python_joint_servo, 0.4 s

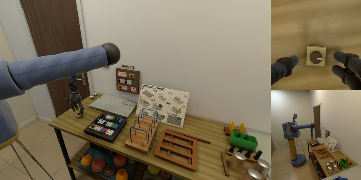R joints 99 15 -114 120 -67 -3 101, 556 35 66, -2 0 -100, -3 100 0, 68, tips 0 -46 177, 15 45 178, -15 45 178. Torso joints 784. Base. Camera 167 -915 738, 69 57 -45, 65 -76 2
arm.servo_j([1.721, 0.265, -1.997, 2.093, -1.164, -0.048, 1.754])
arm.gripper.move(0.068)
arm.move_thumb(0.000, -0.046, 0.177)
arm.move_index(0.015, 0.045, 0.178)
arm.move_middle(-0.015, 0.045, 0.178)
torso.move(0.784)
base.move(0.000, 0.000, 0.000)

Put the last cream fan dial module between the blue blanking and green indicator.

arm.servo_j([1.683, 0.257, -2.016, 2.071, -1.153, -0.085, 1.740])
arm.gripper.move(0.052)
arm.move_thumb(0.000, -0.037, 0.177)
arm.move_index(0.015, 0.036, 0.178)
arm.move_middle(-0.015, 0.036, 0.178)
